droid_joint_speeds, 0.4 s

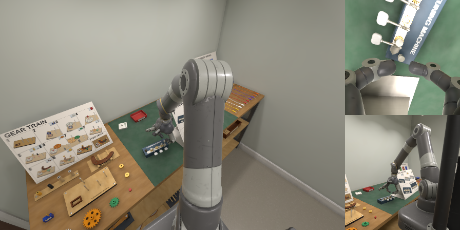R joints 37 25 20 115 -20 43 -43, 535 -152 67, 9 3 -100, 94 33 9, 19, tips 0 -22 158, 30 125 157, 0 20 160, -30 121 160. Torso joints 750. Base. Camera 12 112 766, 65 -40 -65, -53 -85 0

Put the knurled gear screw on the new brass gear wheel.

[-0.04, 0.10, -0.04, 0.02, -0.01, -0.14, 0.08, 0.87, 0.000, 0.000, 0.000, 0.000, 0.000, 0.000, 0.000, 0.000, 0.000, 0.000, -0.003, 0.001, 0.000, 0.000, 0.000, 0.000]
